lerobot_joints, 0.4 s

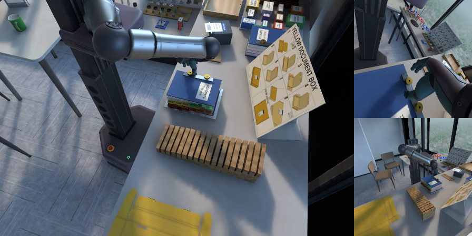R joints 42 77 67 100 140 -70 77, 409 87 121, -1 0 -100, -77 64 1, 63, tips 15 8 124, 24 86 126, 6 86 125, -10 40 66, -21 39 60. Torso joints 890. Base. Camera 708 -597 882, -26 47 -84, 89 45 -2
{"j1.pos": 42.3, "j2.pos": 77.3, "j3.pos": 67.2, "j4.pos": 99.8, "j5.pos": 139.8, "j6.pos": -69.5, "j7.pos": 76.7, "grip.pos": 66, "thumb_x.pos": 14.7, "thumb_y.pos": 7.8, "thumb_z.pos": 124.3, "index_x.pos": 24.2, "index_y.pos": 85.6, "index_z.pos": 125.6, "middle_x.pos": 6.1, "middle_y.pos": 85.9, "middle_z.pos": 125.0, "ring_x.pos": -9.5, "ring_y.pos": 40.1, "ring_z.pos": 65.9, "little_x.pos": -20.9, "little_y.pos": 38.7, "little_z.pos": 59.7, "t1.pos": 889.8, "forward.pos": 0.0, "left.pos": 0.0, "turn_left.pos": 0.0}

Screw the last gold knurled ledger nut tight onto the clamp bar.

{"j1.pos": 47.1, "j2.pos": 70.0, "j3.pos": 74.0, "j4.pos": 105.6, "j5.pos": 145.3, "j6.pos": -72.9, "j7.pos": 79.4, "grip.pos": 66, "thumb_x.pos": 14.4, "thumb_y.pos": 7.8, "thumb_z.pos": 124.4, "index_x.pos": 24.0, "index_y.pos": 86.2, "index_z.pos": 125.3, "middle_x.pos": 6.0, "middle_y.pos": 86.1, "middle_z.pos": 124.8, "ring_x.pos": -9.6, "ring_y.pos": 40.4, "ring_z.pos": 65.4, "little_x.pos": -20.6, "little_y.pos": 38.6, "little_z.pos": 59.7, "t1.pos": 889.8, "forward.pos": 0.0, "left.pos": -0.1, "turn_left.pos": 0.0}
